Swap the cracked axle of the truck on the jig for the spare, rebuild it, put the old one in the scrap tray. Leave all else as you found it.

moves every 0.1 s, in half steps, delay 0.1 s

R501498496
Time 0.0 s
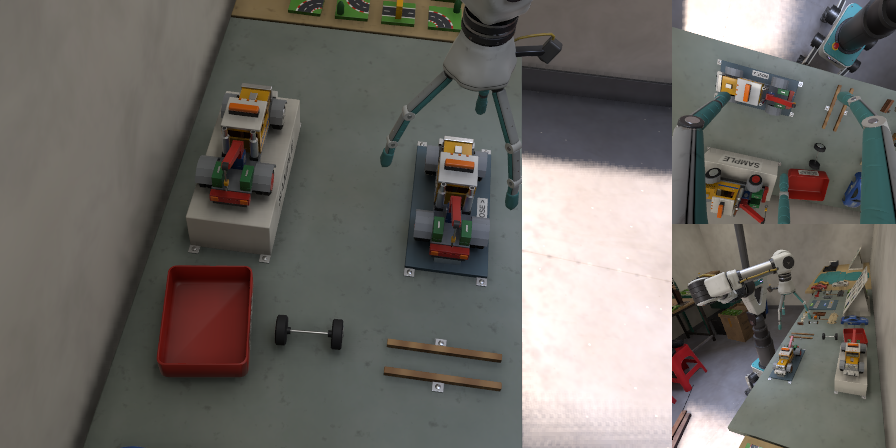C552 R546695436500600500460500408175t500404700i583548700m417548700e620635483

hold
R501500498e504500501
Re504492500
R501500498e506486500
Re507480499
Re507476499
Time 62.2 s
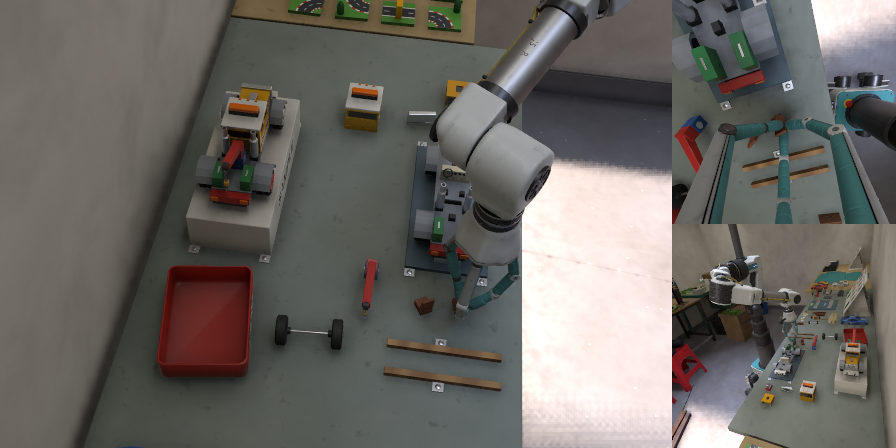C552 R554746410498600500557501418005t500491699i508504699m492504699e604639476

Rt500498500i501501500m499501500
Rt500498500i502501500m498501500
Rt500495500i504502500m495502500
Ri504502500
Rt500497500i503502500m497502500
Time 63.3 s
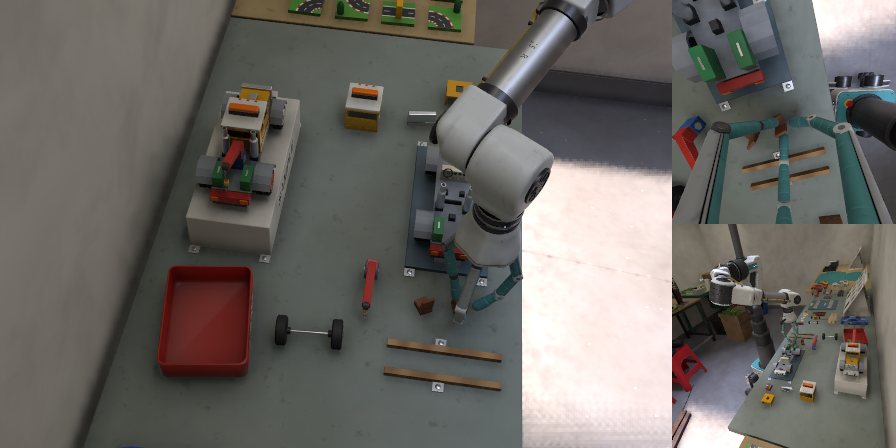C552 R554746410498600500557502418020t500484699i514508699m486508700e604639476

R501438498502498501500t500496500i504502500m496502500
R501408503502494501500
R501386518500490500500
R502380538501486498500
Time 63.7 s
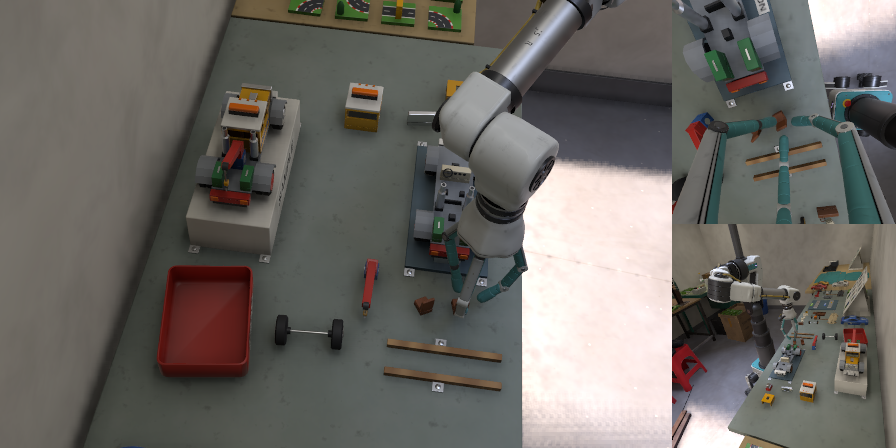C552 R554739411497600501558502418028t500480699i517510699m483510700e605635476

R502402570501484498500e578458531
R503434600501484498500e590474534
R504464624501484498500
R503484637499484497500
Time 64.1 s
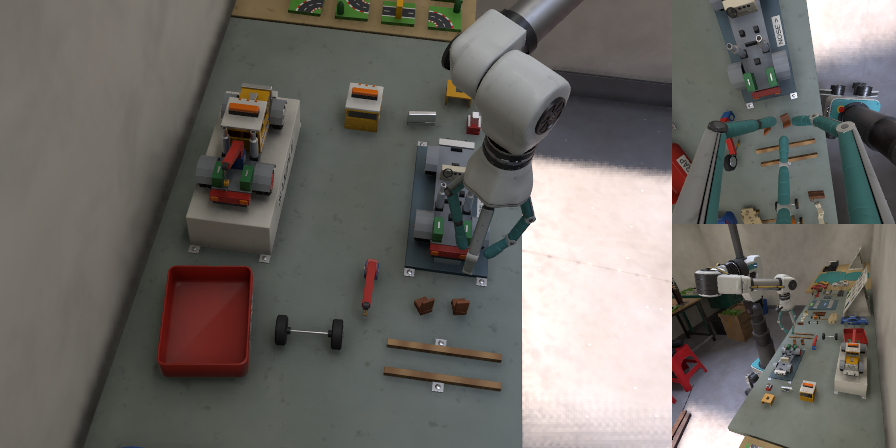C552 R554723419498600501564502423028t500480699i518510699m482510700e615628480

R503492642499482497500
R503496642501482498500
R505498642501482498500e575510517
R504504640503484499500
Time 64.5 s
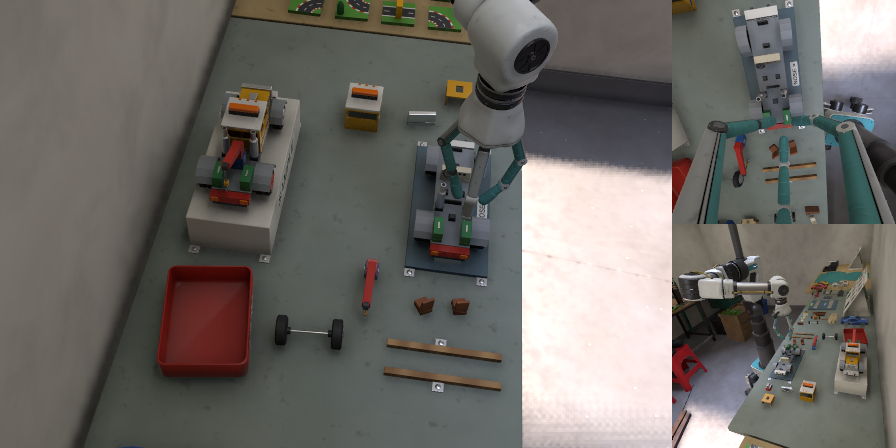C552 R554722441499600500570500429028t500480699i518510699m482510700e629630485

R505524627503484499500
R504548607502484501500
R503568572500488500500
R501572541500492500500
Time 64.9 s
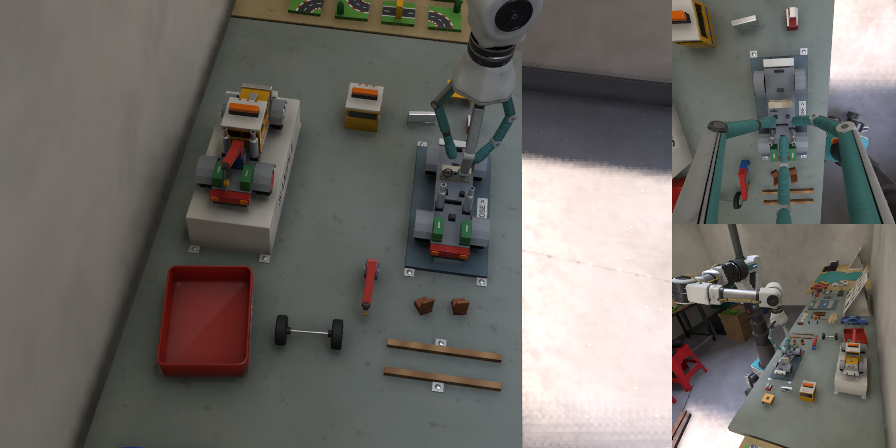C552 R555725461500600500576500435028t500480699i518510699m482510700e638632487

R500562515
R501546503
R501528498
R501512496502500501500
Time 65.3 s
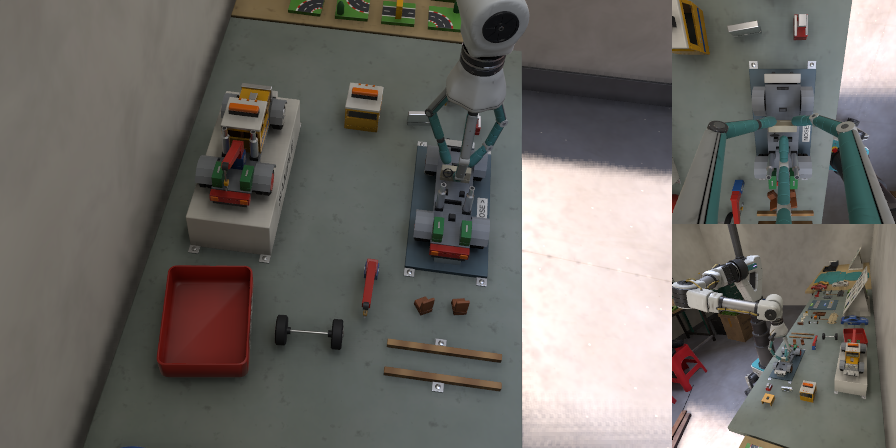C552 R555735467500600499579500438028t500480699i518510699m482510700e637636487

hold
hold
hold
Rt500503500i498499500m503499500
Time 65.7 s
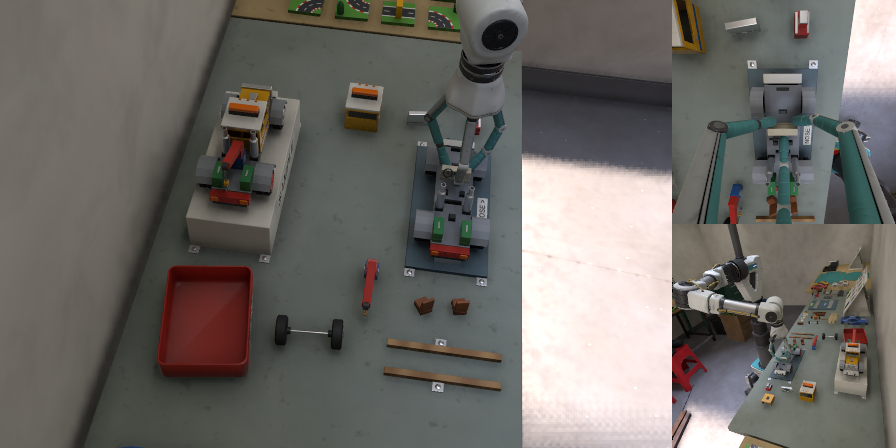C552 R555737467500600500579500438028t500480699i518510699m482510700e637636487

Rt500505500i496498500m505498500
Ri496498500m505497500
Rt500505500i496498500m505497500
Rt500499500i496498500m505497500
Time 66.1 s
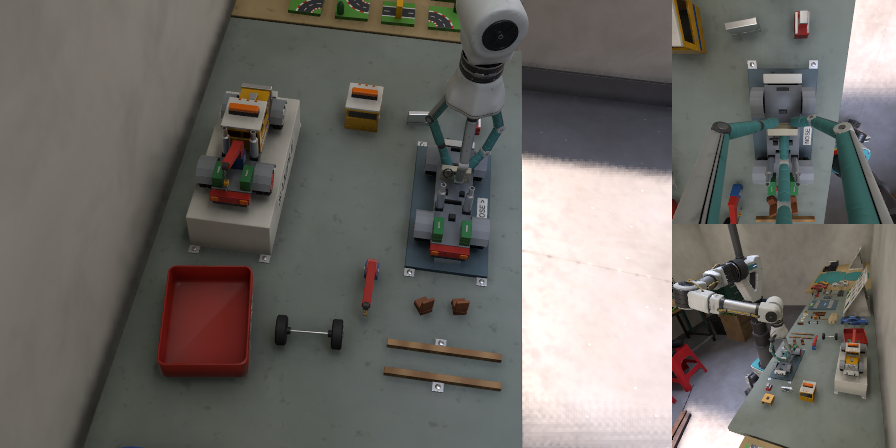C552 R555737467500600500579500438019t500484700i514508699m487508700e637636487

Rt500499500i496498500m501500500
Ri495498500
R501498498i494498500m500500499
Ri494497499
Ri493497499
Ri493497499
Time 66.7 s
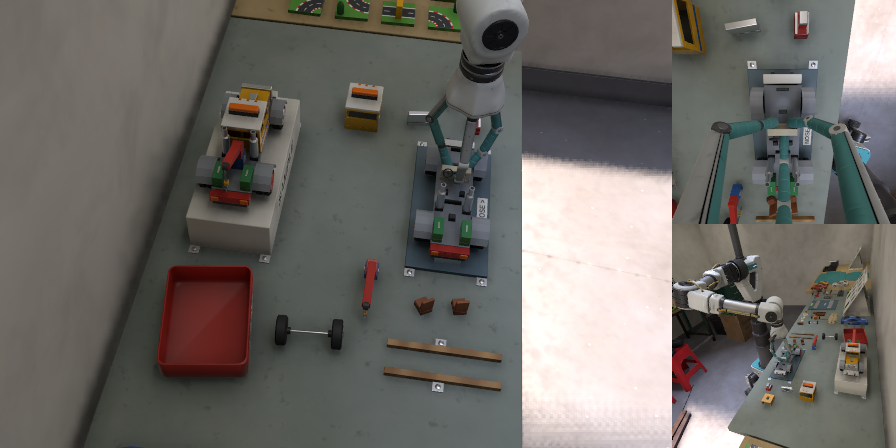C552 R555737467500600500579500438017t500483700i511505701m486508700e637636487

Ri493498499
Ri492497499
Rt500508497i488495495m510494496
Rt500515495i480491490m519489492
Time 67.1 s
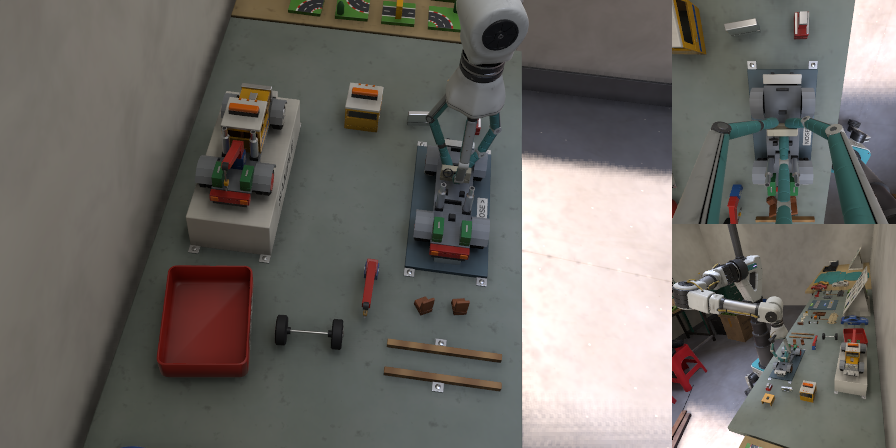C552 R555737467500600500579500438015t500484700i509502701m486508700e637636487

Rt500519493i474488486m525486489
Rt500513496i479493491m523487490
R501492496t500513495i478494490m526485488
R501490496m526484488
R501486496i478495491
R500482496m525485488
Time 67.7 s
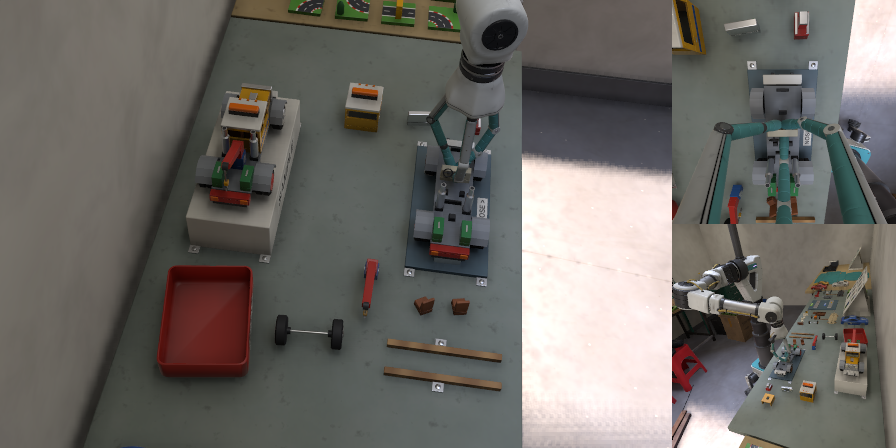C552 R555737467500600500579500438007t500490697i505498698m488507699e637636487

R501482496
R501486496t500507497i485501495m517488492
R501488498t500507498i485502495m517486492
R501488498m517485492
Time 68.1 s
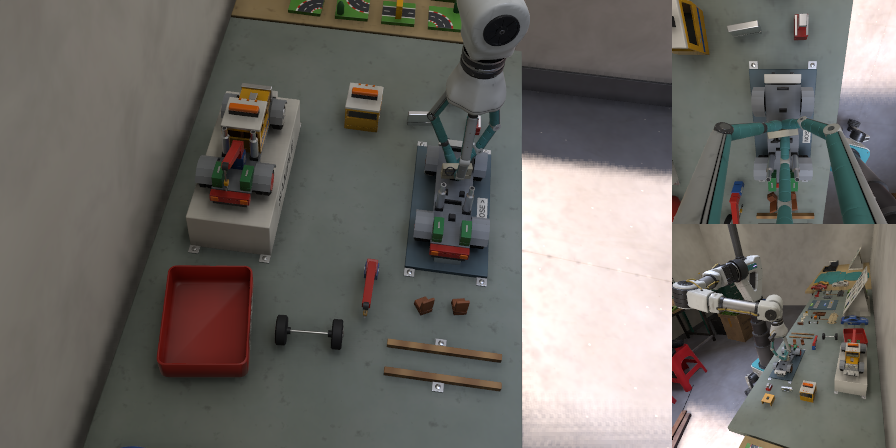C552 R555735467500600500579500438007t500491697i505498698m488508699e637636487

Ri484503496
R501492496
hold
Ri484503495m518485491
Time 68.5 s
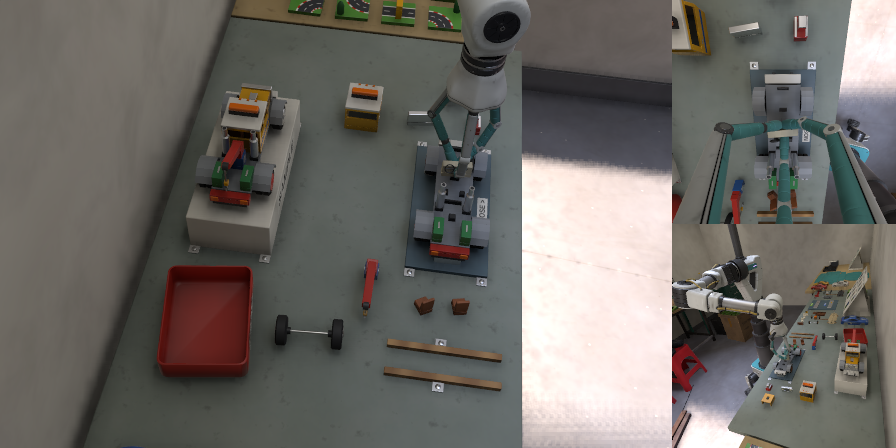C552 R555734467500600500579500438007t500491697i505498698m487508699e638635487

hold
Ri484504495m518485491
R501496498t500506498i485504496m516486493
R501484498t500505498i488504496m515488493
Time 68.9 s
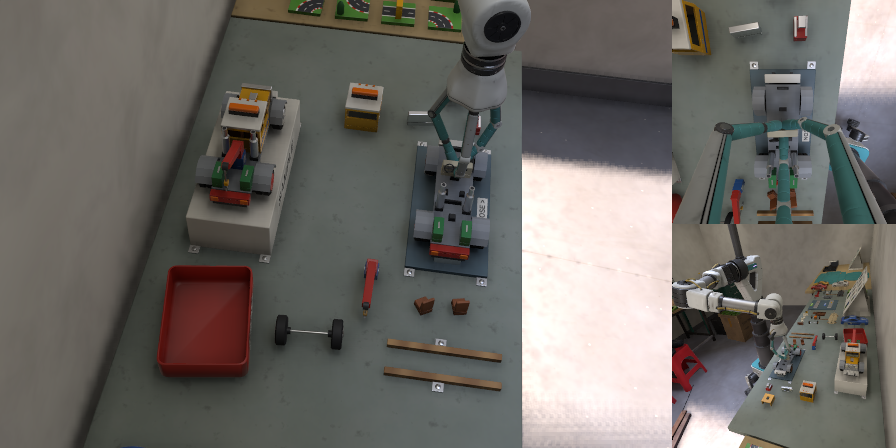C552 R555734467500600500579500438007t500491697i504499698m487507699e638635487

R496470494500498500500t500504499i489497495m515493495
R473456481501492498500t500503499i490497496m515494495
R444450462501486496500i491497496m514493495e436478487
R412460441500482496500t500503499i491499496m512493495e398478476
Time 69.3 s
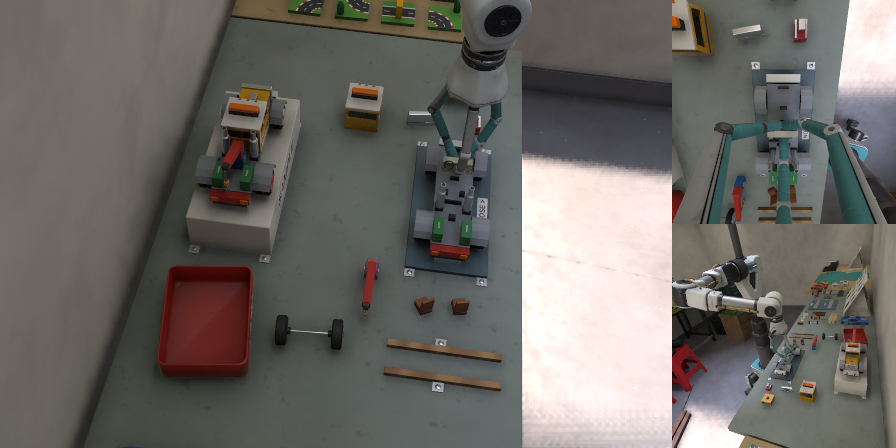C552 R554730466500600500579500439007t500490697i504499698m487508700e637634487

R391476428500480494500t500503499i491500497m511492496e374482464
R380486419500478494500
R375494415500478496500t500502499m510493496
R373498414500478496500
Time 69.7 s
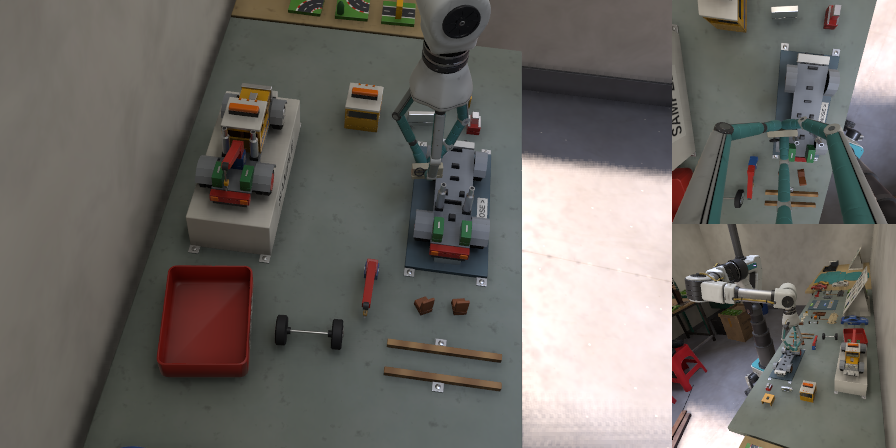C552 R539726457503600500585498447008t500490697i505498698m487508700e619631482

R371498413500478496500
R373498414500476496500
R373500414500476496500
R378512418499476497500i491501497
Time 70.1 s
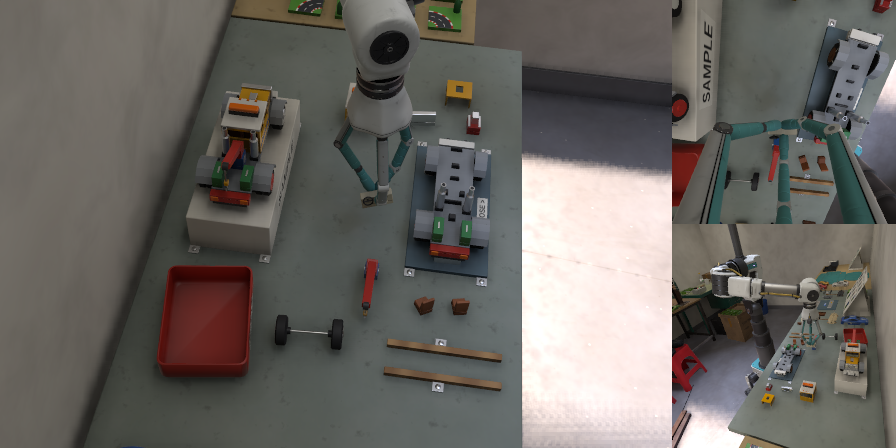C552 R520726445507600500590494458008t500489697i505498698m487508700e597633471

R386532424500478496500
R412564441499478497500
R438590456499480497500t500504500i490500497m512492496
R467598474501484498500t500503499m511493496
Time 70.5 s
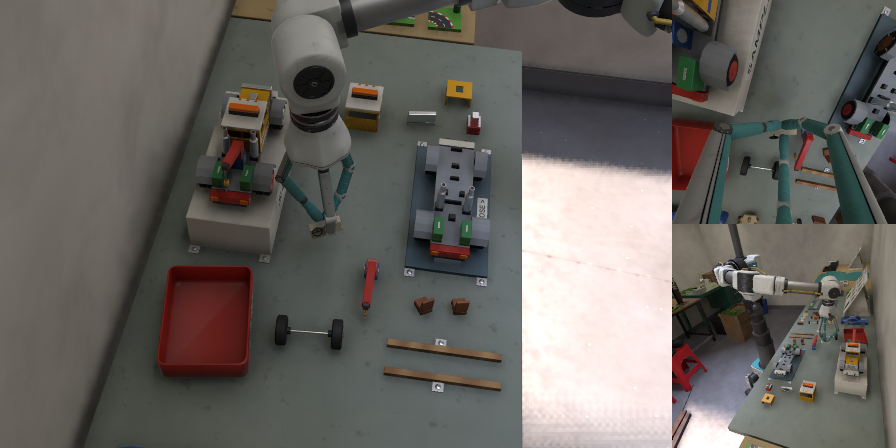C552 R501730433510600500595491469008t500490697i505498698m487508700e579638455

R486590488500488500500t500502499i491501497m510493496
R496566494500492500500t500502499
R499544497i493501498m508495497
R501524498t500501500i498500499m503498499
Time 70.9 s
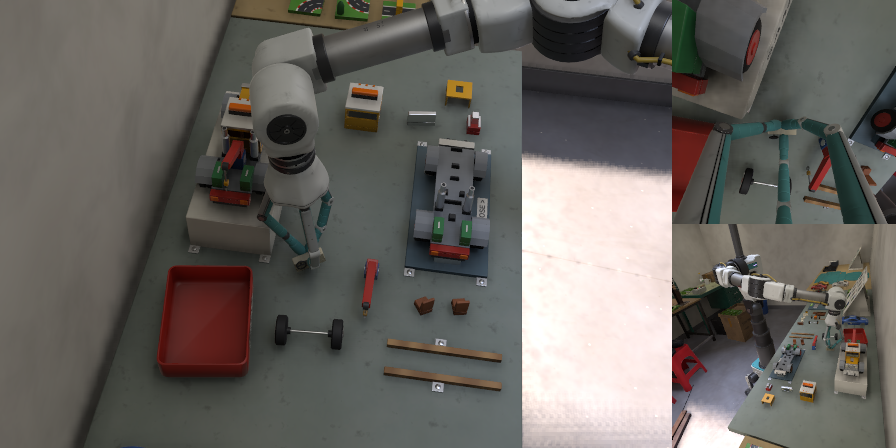C552 R497744430511599501597489477008t500489697i505498698m486507700e574647448

Rt500499500i500501500m499500500
Rt500498500i501501500m498500500
Rt500497500i501501500m498501500
R502504501t500496501i502501500m498501500
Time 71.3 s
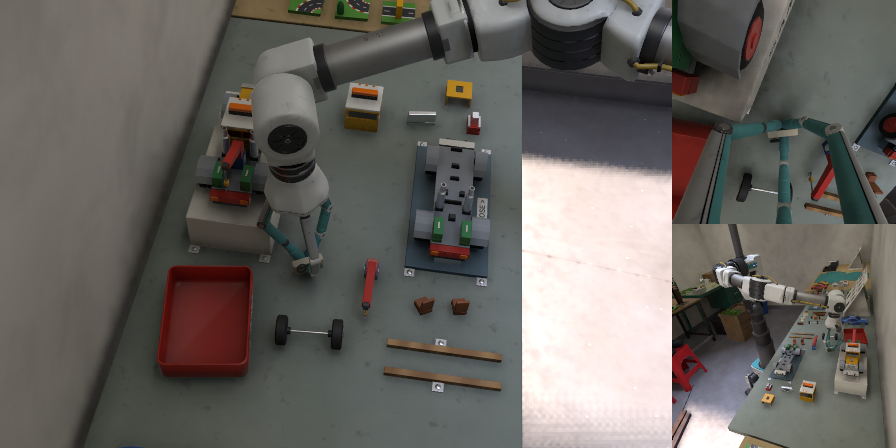C552 R497747430510599501597490478010t500489697i506499698m485509700e573649447

Rt500492501i506504500m496502500
Rt500489502i510508501m497502500
Rt500489502i509508501m499500500
Rt500491502i505506501m501500500
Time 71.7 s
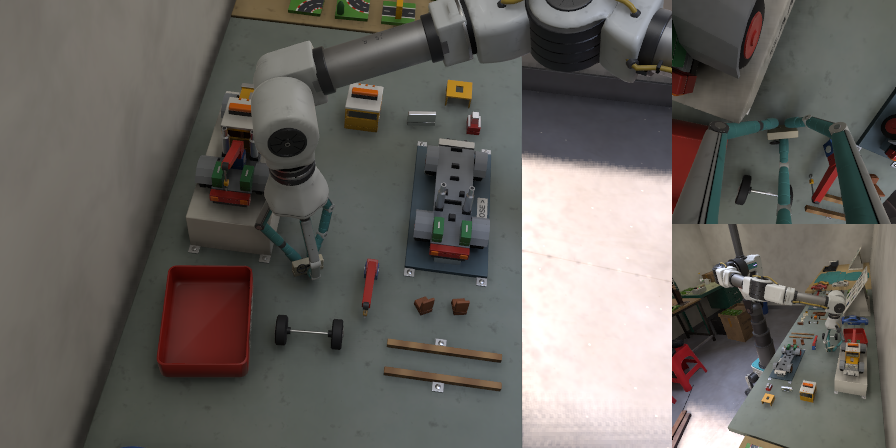C552 R497748430510599501597490478023t500482698i512503698m481511700e573649447

Rt500494501
Rm501500500
Ri501501500
Rt500500501
Rt500501500
hold
